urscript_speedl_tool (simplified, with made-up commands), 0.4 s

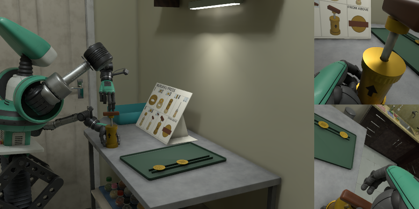R -230 370 1641, 0 100 0, 19 0 -98, 33, tips 16 23 124, 24 70 125, 6 70 125, -10 40 66, -22 39 59. L -233 559 1647, 29 68 -67, -92 1 -39, 39, tips 13 -10 124, 15 -83 125, 6 -45 63, -10 -43 56, -22 -42 50. Base. Camera 1424, 0 21 98, 100 0 0

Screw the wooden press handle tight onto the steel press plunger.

right: speedl(in_tool([0.001, -0.001, 0.043, 0.00, 0.01, -0.15]), a=5)
right: rq_move(185)
right: set_thumb([-0.003, 0.014, 0.000])
right: set_index([0.000, -0.012, 0.000])
right: set_middle([0.000, -0.010, 0.000])
right: set_ring([0.000, 0.000, 0.000])
right: set_little([0.000, 0.000, 0.000])
left: speedl(in_tool([0.000, 0.000, 0.000, 0.00, 0.00, 0.00]), a=5)
left: rq_move(192)
left: set_thumb([0.000, 0.000, 0.000])
left: set_index([0.000, 0.000, 0.000])
left: set_middle([0.000, 0.000, 0.000])
left: set_ring([0.000, 0.000, 0.000])
left: set_little([0.000, 0.000, 0.000])
set_base([0.000, 0.000, 0.000])
